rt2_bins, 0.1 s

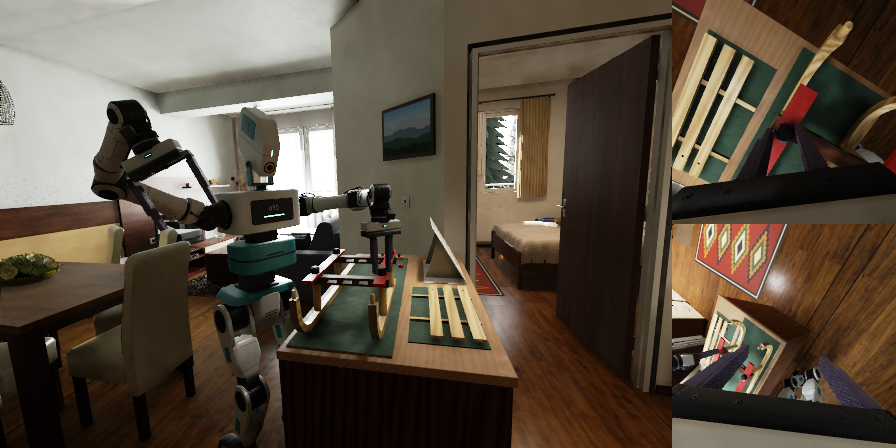R 407 -436 445, 26 32 -91, -60 -69 -42, 128. L 599 107 199, 0 0 -100, -41 -91 0, 41. Base. Camera 1195 -729 504, -69 71 -14, 73 69 -5

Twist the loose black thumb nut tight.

0 128 128 128 128 128 128 0 128 128 128 128 128 152 174 128 128 128
